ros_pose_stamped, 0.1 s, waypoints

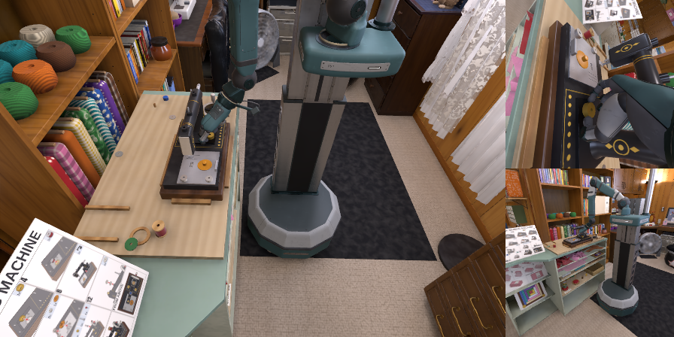R 246 -409 957, -22 -27 -94, 76 -64 1, 17, tips 12 25 107, 22 69 108, 6 45 70. Base. Camera 954 -258 1606, -66 0 -75, -2 100 2
pose: {position: {x: 0.2459, y: -0.4094, z: 0.9566}, orientation: {x: 0.892, y: 0.414, z: -0.161, w: 0.079}}
gripper: {position: 0.0169}
thumb: {thumb_x: 0.0119, thumb_y: 0.0251, thumb_z: 0.1066}
index: {index_x: 0.0223, index_y: 0.0687, index_z: 0.1079}
middle: {middle_x: 0.0065, middle_y: 0.0452, middle_z: 0.0699}
base: {forward: 0.0000, left: 0.0000, turn_left: 0.000}

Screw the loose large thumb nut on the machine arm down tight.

pose: {position: {x: 0.2455, y: -0.4088, z: 0.9574}, orientation: {x: 0.893, y: 0.415, z: -0.157, w: 0.080}}
gripper: {position: 0.0132}
thumb: {thumb_x: 0.0016, thumb_y: 0.0282, thumb_z: 0.1064}
index: {index_x: 0.0310, index_y: 0.0642, index_z: 0.1079}
middle: {middle_x: 0.0065, middle_y: 0.0452, middle_z: 0.0700}
base: {forward: -0.0006, left: 0.0000, turn_left: 0.000}
